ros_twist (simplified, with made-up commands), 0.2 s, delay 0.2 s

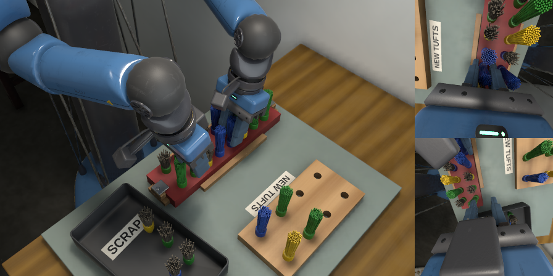R 389 -88 955, -1 24 -97, 100 4 0, 33. L 351 46 881, 1 -24 -97, -100 -3 0, 25. Base. Camera 717 -353 1549, -46 42 -78, 68 74 0

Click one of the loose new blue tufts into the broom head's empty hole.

right_twist: {linear: {x: 0.000, y: 0.000, z: 0.000}, angular: {x: 0.00, y: 0.00, z: 0.00}}
right_gripper: {position: 0.033}
left_twist: {linear: {x: 0.000, y: -0.001, z: -0.011}, angular: {x: 0.00, y: 0.00, z: 0.00}}
left_gripper: {position: 0.000}
cmd_vel: {linear: {x: 0.000, y: 0.000}, angular: {z: 0.00}}
